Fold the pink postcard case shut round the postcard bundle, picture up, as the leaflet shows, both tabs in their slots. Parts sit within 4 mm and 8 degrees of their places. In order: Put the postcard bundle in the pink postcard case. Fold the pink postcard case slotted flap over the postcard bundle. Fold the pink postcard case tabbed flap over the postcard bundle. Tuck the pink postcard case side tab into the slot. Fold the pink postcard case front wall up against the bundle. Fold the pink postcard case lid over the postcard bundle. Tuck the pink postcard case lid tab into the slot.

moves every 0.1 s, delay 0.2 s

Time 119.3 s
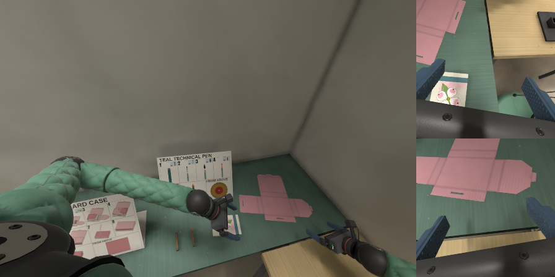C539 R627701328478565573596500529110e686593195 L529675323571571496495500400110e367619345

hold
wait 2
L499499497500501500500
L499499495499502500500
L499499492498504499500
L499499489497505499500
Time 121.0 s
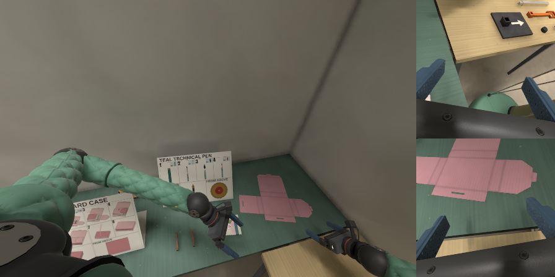C539 R627701328478565573596500529110e686593195 L529673305573559466468485407110e369613350

L500490489494503492500e506487511
L500490494494501492500e507485512
L501492498495500493500e507486512
L501493502496498494500e506486511
L501495505497495494500e506487510
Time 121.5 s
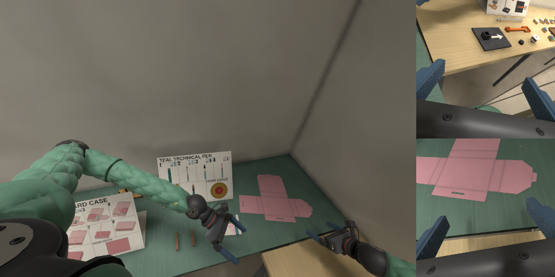C539 R627701328478565573596500529110e686593195 L530669300578544455460479411110e371607355

L500498509499493495500e504488508
L500501513500492497500e503490506
L498503517501492499500e502490505
L496507519502491501500e502490505
L494511521503490502500
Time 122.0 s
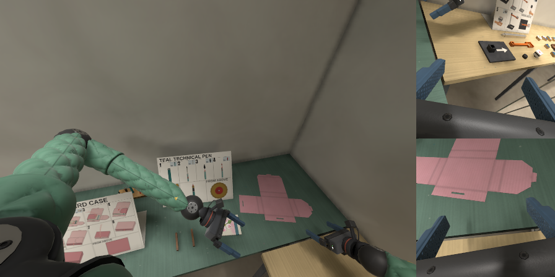C539 R627701328478565573596500529110e686593195 L530669306585536463468480407110e373599360

L492513522504490504500e503488506
L489516523505491506500e503486507
L487517522506491507500e504486507
L485519522506492508500e503487506
L484519521505493509500e504488506
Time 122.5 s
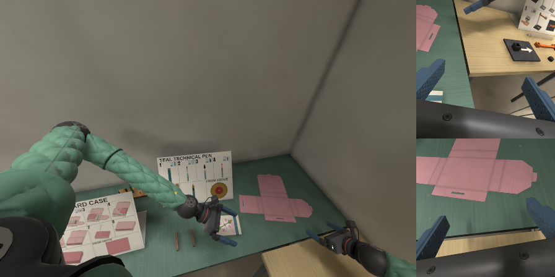C539 R627701328478565573596500529110e686593195 L527676318588544480485485402110e374592363

L483518519505493509500e504488506
L481518517505494509500e505488506
L481517515505495510500e505489506
L482515513504496509500e505491505
L483513510504497508500e505491505
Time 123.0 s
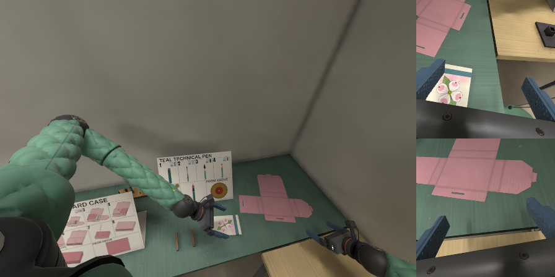C539 R627701328478565573596500529110e686593195 L519685327582557494499492400110e374586364

L484511509503498507500e504492504
L487509506502498507500e505493505
L490507505502499505500e506496504
L493504503501500503500e504495504
L495502501
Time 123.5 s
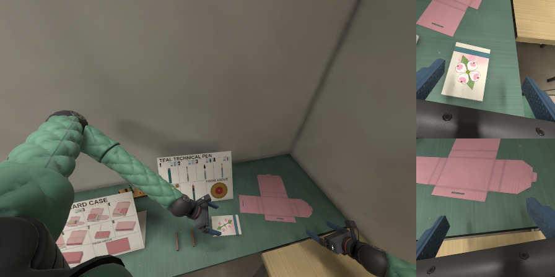C539 R627701327478565573596500529110e686593195 L511693333572569503505499400110e374583365

L497499500500499501500
hold
L499499499
hold
hold
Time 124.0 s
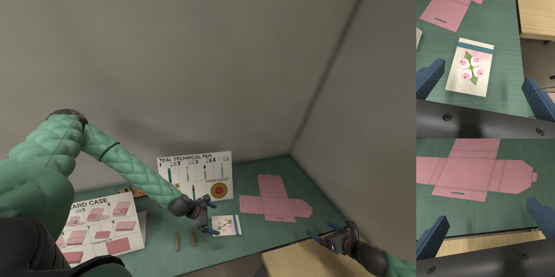C539 R627701327478565573596500529110e686593195 L510694334570571504506500400110e374581366

hold
L498499500
L497500500
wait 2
R499501500501500500485 L499501502
R499511506 L500516512
R500522513500500500471 L501529520
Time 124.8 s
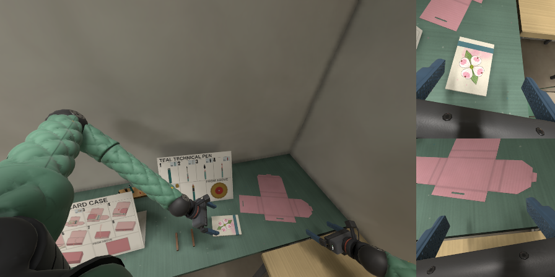C539 R627701327478565573596500529110e686593195 L509694334570571504506500400110e374582366

R501527518 L500522515
R501527517 L499508507
R500515509
R499504501
hold
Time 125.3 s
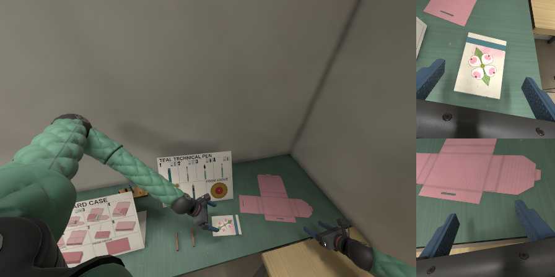C540 R627712334477564573596500529079e683602201 L510703340571571503505499400110e376586365

R498498498
L501502500
L510516501
L520531500
L525539499
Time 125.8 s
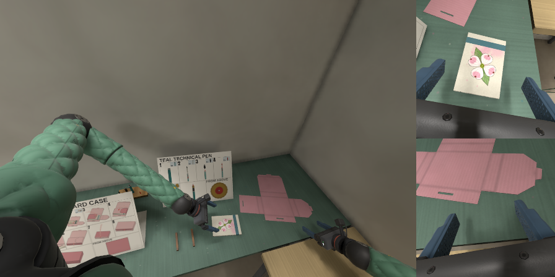C539 R627713335478564573596500529079e683604202 L510703341571571504506500400110e376586366

L524536500501500500500
L514521500
L504507499
hold
hold
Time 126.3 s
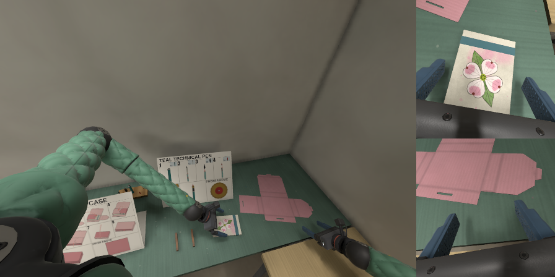C540 R627713335478564573596500529079e683604201 L521720340570571504505500400110e388601367

L504507500
L509515501
L510516501
L507512500
hold
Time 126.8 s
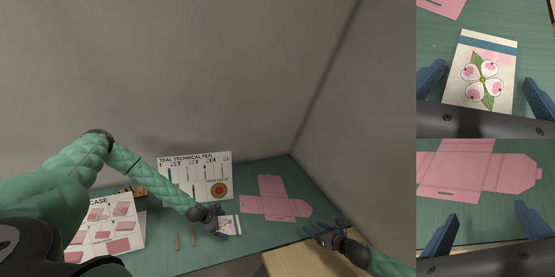C539 R627713335478564573596500529079e683604202 L523723341570571504506500400110e391605367

L499501499
hold
L499499500500500500460
L499499500500500500460
L499499500500500500460
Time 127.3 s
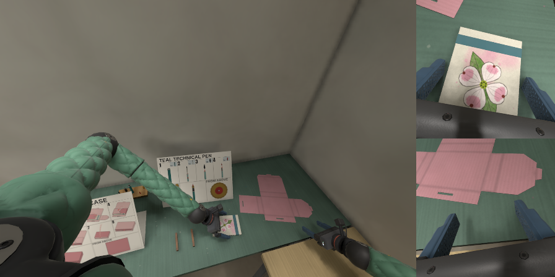C539 R627713335478564573596500529079e683604201 L525726341570571504505500400110e392608366

L499499499500500500490
L499499499500500500490
L499499499500500500490
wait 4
L504480501
L511463504500501500500
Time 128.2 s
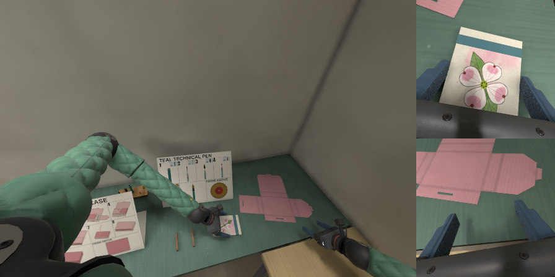C539 R627713335478564573596500529079e683604201 L525726341570571504506500400099e393607366

L526468509500502500500
L540483513500502500500
L548493516500503500500
L548496517
L548497517500502499500
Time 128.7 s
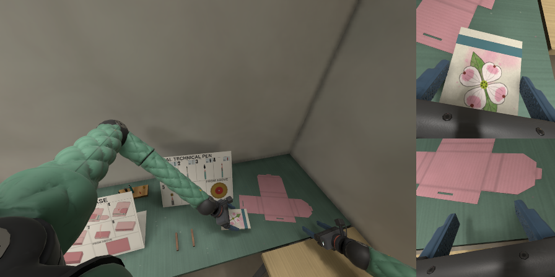C539 R627713335478564573596500529079e683604201 L538715345570571502503500400099e403598374

L547497516500503499500
L547497516500503500500
L546497516501502500500
L547497516501502500500
L549497516500503500500
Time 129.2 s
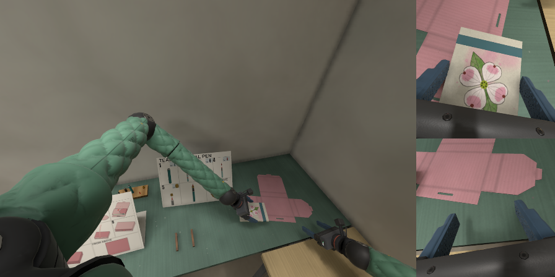C540 R627713334478564573596500529079e682604201 L563715354571571498498500400099e430594381

L547497516
L547498516500502500500
L546499516501503500500
L543502515
L531508511
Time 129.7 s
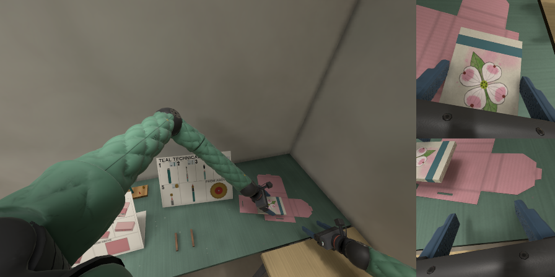C540 R626713334478564573596500529079e682604201 L589715363570571495493499400099e457589382

L515514505500500500500
L503511501
hold
hold
hold
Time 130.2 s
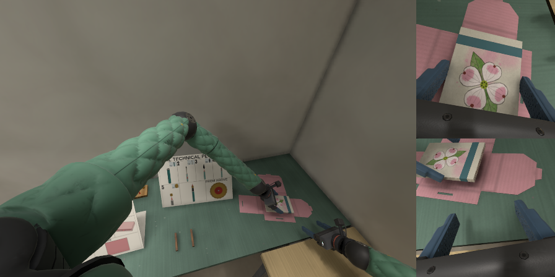C540 R626713334478564573596500529079e681603201 L600720367570571494492500400099e471591378

L500511499
L501522498500501500511
L501518498
L499505500
L498500500
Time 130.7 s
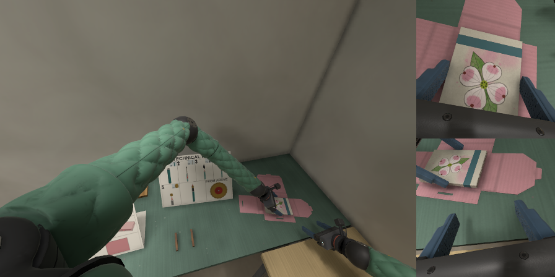C540 R626713334478564573596500529079e682604201 L601726366570571493491500400101e472596377

hold
hold
hold
L498493499
L497486499
L495475500
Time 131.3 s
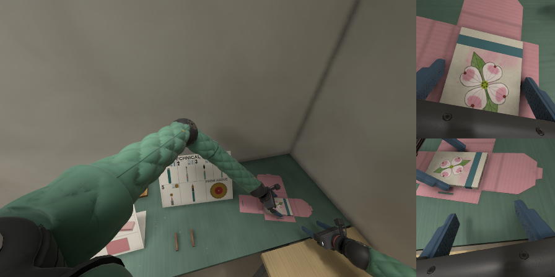C540 R626713335478564573596500529079e682604201 L601726367570571494491500400110e472598376

R497499500500500500480 L491471500500499500500
R491503506500499500500 L489479500499496501500
R484508513500497500460 L489493499498493502496e502494501
R481511516500496500500 L490501499498491503500e505500499
R481512516500496499470 L490501500498490504494e507499499
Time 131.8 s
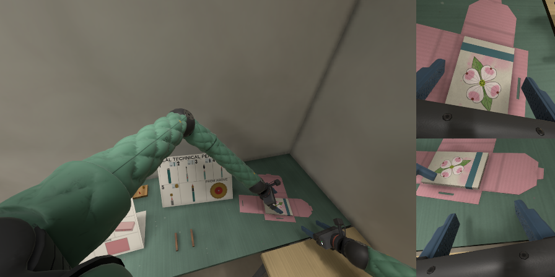C539 R625714336477564573596500529071e681604203 L598716367570571495494500400110e469588380

R481511516500496499500 L490501500499490504500e509497499
R481510516500496500480 L489500499500490504500e509497499
R481511515500496500500 L489500499500490504500
R481511514500497500500 L489500499499489504496
R488508509 L489501499499489504500
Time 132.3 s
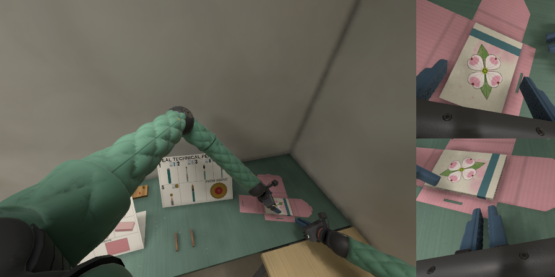C540 R616721344472564571593500536000e679611214 L594717367565576505512497401104e469586380

R495505502500499500500 L489501499500490505500
R499504499 L489501499500490505500e507503498
R499504499 L489501500499489505493e498511498
R498508499 L484502499497486506500e490517498
R498509499 L481502498495484506496e493514498
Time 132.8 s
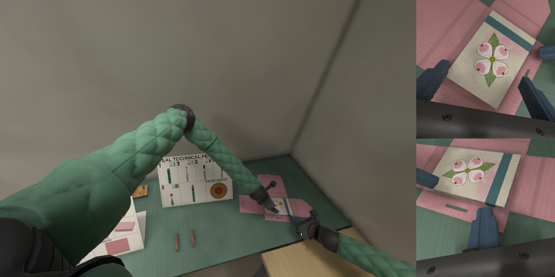C540 R611725349470564570592500539000e677615220 L589718367557581516530498405100e469585380

R499510498 L479503497494484507500e493512498
L479504497493484507496e491514498
L480504497492484507500e491509499
L481503497492484506496
L480502497492484506500
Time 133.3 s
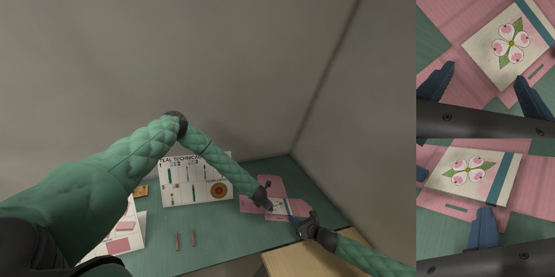C539 R611726350469563571592500540000e677617221 L580720367541588522556495417085e463592381

L480502496491485505496
L480502496491485505500
L480502496491484505496
L480502496492484504500
L480502496492485504495
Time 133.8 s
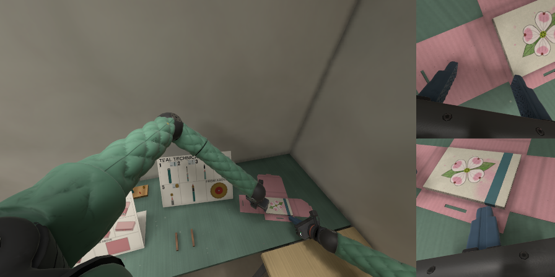C539 R611726350469562572592500540000e676618220 L570722365526595517577490438077e458594381

L480502496492484505500
L481501496492484505496
L481502496492484505500
L480502496493483505496
L480501495493483506500
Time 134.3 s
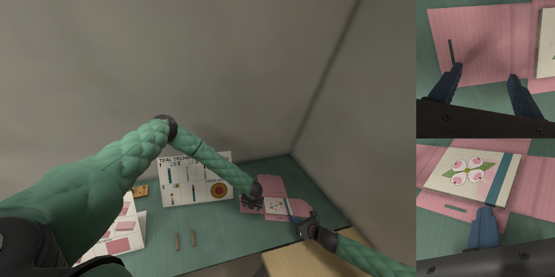C539 R612726350469562572592500540000e677618220 L560724363514599509593490464064e452596381

L482501496494485506500
L488501498496490504500
hold
L499498499
hold
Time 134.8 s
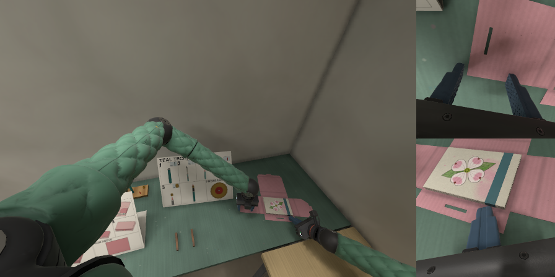C539 R612726350469562572592500540000e677618220 L552725362504600500600496491060e447599380

L499499500
L499504501500501504500
R499508497 L500507502501501507500e523502498
R499502498 L501506501501501506500e522501498
R496495500 L500504500500500504500
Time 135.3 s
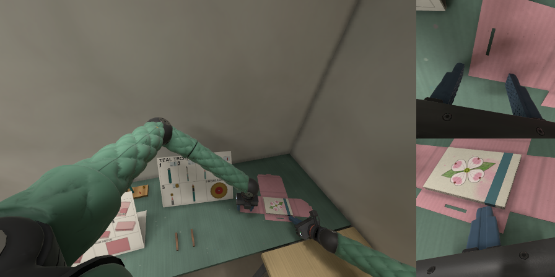C539 R612726350469562572592500540000e677618220 L551726362501600500600499491060e448599380

R483494503
R470494505
R463497506e490516516
R466498506e489517515
R478499506e492511515 L498502499
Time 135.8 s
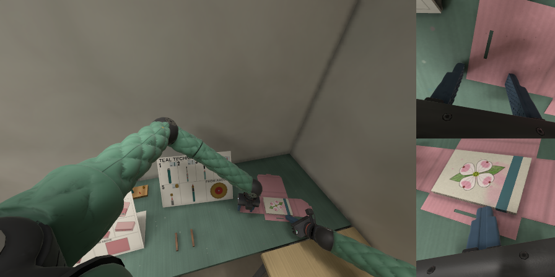C540 R605725351469564571592500540000e676617223 L551727362495600500599505491060e452598379

R492499506
R499499504
R500498503
hold
R500499499
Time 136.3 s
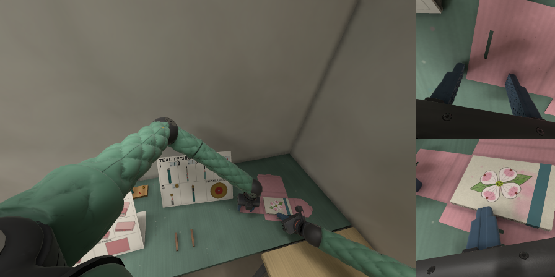C540 R596725354470564570592500539000e673622227 L552727362495600500599505491060e453598379

R504498494
R511497489 L498501499500500500500
R524498488 L498499499500500498500
R533499490 L498495499500500495500
R530501494 L499492499500500494500
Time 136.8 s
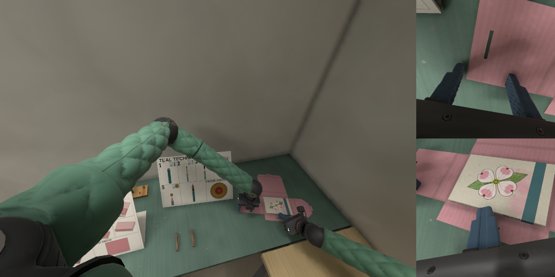C540 R599724352470564570592500539000e674620225 L551727362496600500599504491060e452598379

R518504496 L499491500500500495500
R508509498 L498494499
R502510499
R499509499
hold
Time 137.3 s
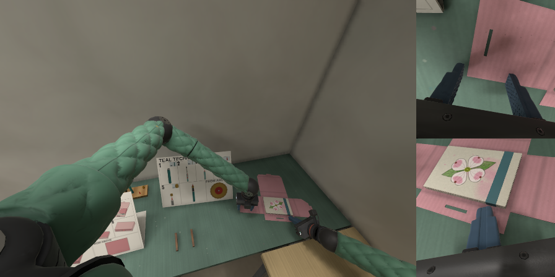C540 R611726349469564570592500540000e677616221 L551725362503600500600497491060e446598380

hold
hold
hold
hold
L500503500
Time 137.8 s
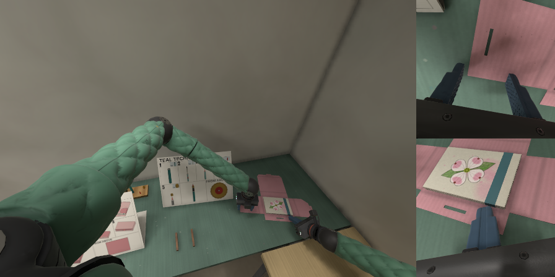C539 R612726350469563571592500540000e677617221 L552725362503600500600497491060e447598380

L502508500
L501508500
L501505500
L503502499
L507501498
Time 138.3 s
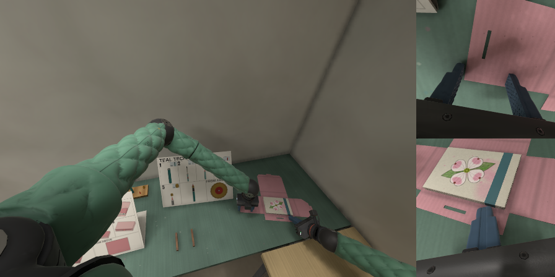C539 R612726350469563572592500540000e677618220 L552728362503600500600497491060e449600380

hold
L505500499
L504494499500500502500
L505486499500500506500
L507480498501500510500e528486502
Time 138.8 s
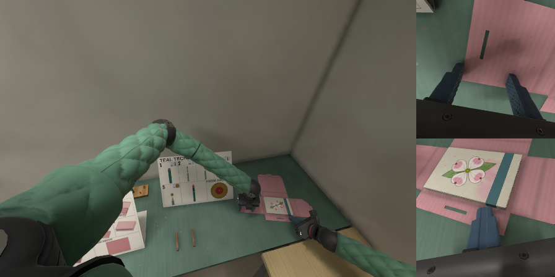C539 R612726351469563572592500540000e677618221 L554728362502600500600498491061e451601379

L509477497501500512500
L512477497501500512500
L508480499501500511500
L499483500
L490488500501501500483
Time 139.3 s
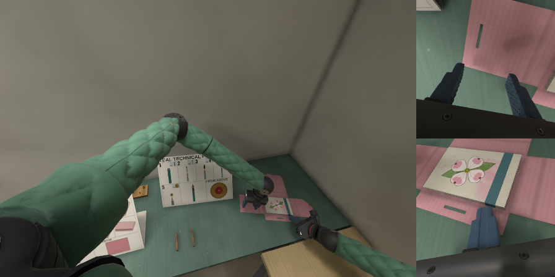C539 R612726350469562572592500540000e676617220 L557718362481598502598519491060e463594380

L481493501505503495500
L479497501509506491471
L478498500512508489500e478491505
L479498499512509490485
L480498499512509490500
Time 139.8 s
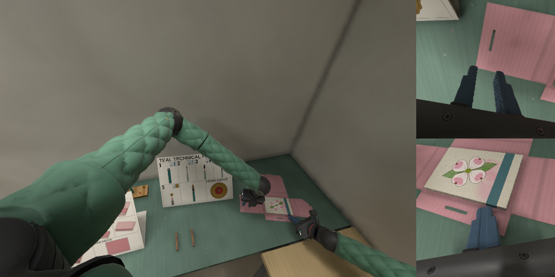C539 R611726350469563571592500540000e677617220 L551714362488599512598514487025e459588382

L481499500513508490490
L484500500513509490500e471513498
L489502501513509491500e470522495
L493504503513509492500e478522494
L497506503514509493500e488520494
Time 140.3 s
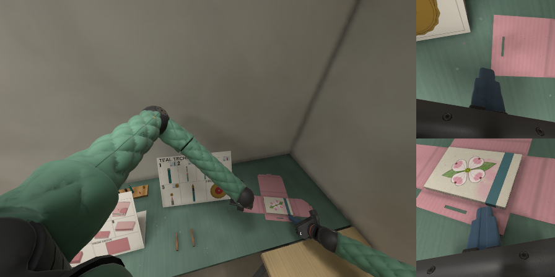C539 R612726351469563572592500540000e677617221 L542714363509594534596501473000e444587383

L500506504515509493500e488525492
L501507503515509493500e483530489
L500507503515509494500e484528489
L500506504515509494500e484528488
L501506503514509493500e481530486
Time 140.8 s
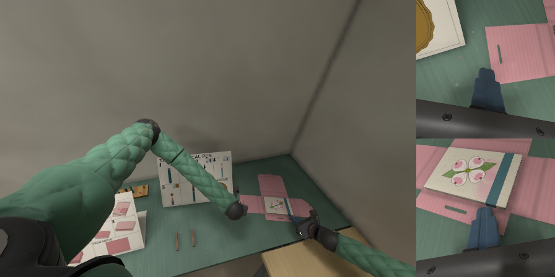C539 R612726350469563571592500540000e677618221 L542718364527580554590498457000e434600380

L500505502513508493500e485524488
L499503501509506496500e493514493
hold
hold
hold
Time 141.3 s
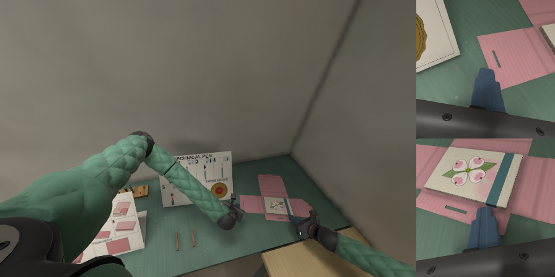C539 R612726351469563571592500540000e677618221 L542721366542565564584500445000e427612374

L502499500494496501510
L504498499487493503517
L506497499484492505500
L505498498484492505508
L506498498484491505500
